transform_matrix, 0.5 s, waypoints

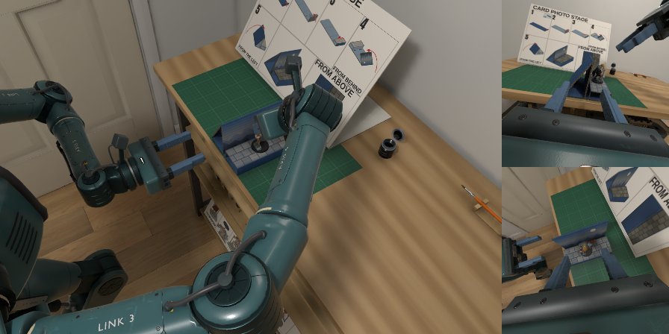R 594 -28 148, 10 62 -78, 99 -15 1, 58. L 458 72 58, 100 -4 1, -4 -100 -3, 57. Base. Camera 257 -481 764, 32 50 -80, 85 -53 1
right matrix: 0.110 0.989 0.102 0.594 0.768 -0.150 0.623 -0.028 0.631 0.010 -0.776 0.148; gripper: 0.058
left matrix: -0.011 -0.041 0.999 0.458 -0.034 -0.999 -0.042 0.072 0.999 -0.034 0.010 0.058; gripper: 0.057
base: 0.000 0.000 0.000

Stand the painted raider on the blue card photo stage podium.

right matrix: 0.111 0.989 0.097 0.594 0.771 -0.148 0.620 -0.035 0.627 0.006 -0.779 0.160
left matrix: -0.010 -0.040 0.999 0.458 -0.044 -0.998 -0.040 0.072 0.999 -0.044 0.008 0.057
